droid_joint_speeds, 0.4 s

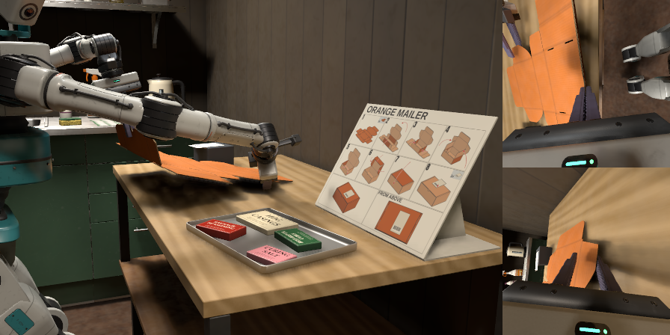R joints 72 40 -83 50 136 -46 8, 703 -213 860, 47 68 -56, -17 -56 -81, 45. L joints 108 24 -89 119 96 -80 1, 374 2 991, 20 -18 -96, -97 7 -22, 3. Torso joints 322. Base. Camera -114 -1413 1169, 53 83 -19, 84 -54 0

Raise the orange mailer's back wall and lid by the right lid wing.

[0.00, -0.01, 0.14, -0.05, -0.02, -0.15, -0.43, 0.77, -0.24, -0.01, -0.21, 0.09, -0.37, 0.16, 0.09, 1.00, -0.001, 0.000, 0.000, 0.000]
